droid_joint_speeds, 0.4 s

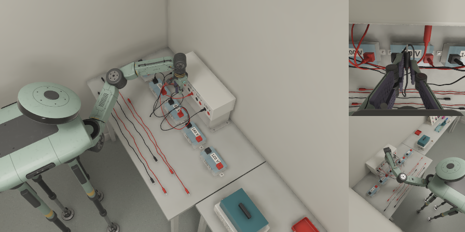R joints -43 111 84 70 -109 -104 -31, 809 60 189, -1 0 -100, 2 -100 0, 10. Torso joints 589. Base. Camera 164 -962 1669, 29 49 -82, 86 -52 0

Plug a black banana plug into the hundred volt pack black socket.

[0.10, -0.07, 0.05, -0.12, 0.08, 0.03, 0.06, 1.00, 0.000, 0.000, 0.000, 0.000]
